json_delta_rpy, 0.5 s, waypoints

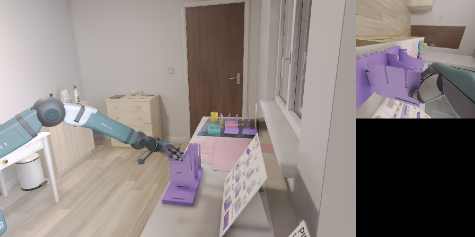R 641 -552 172, 7 -78 -62, 100 5 5, 0, tips 15 40 124, 22 53 125, 4 54 125. Base. Camera -390 -777 669, 94 21 -28, 20 -98 -5

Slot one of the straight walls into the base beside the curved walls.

{"arm": {"position": {"x": 0.2, "y": -0.1, "z": -4.4}, "rotation": {"roll": 0.0, "pitch": 0.0, "yaw": 0.1}, "thumb": {"thumb_x": 3.2, "thumb_y": 16.6, "thumb_z": -6.0}, "index": {"index_x": -1.3, "index_y": -9.5, "index_z": -4.1}, "middle": {"middle_x": 0.0, "middle_y": -7.0, "middle_z": -3.0}}, "base": {"forward": -0.1, "left": 0.0, "turn_left": 0.0}}
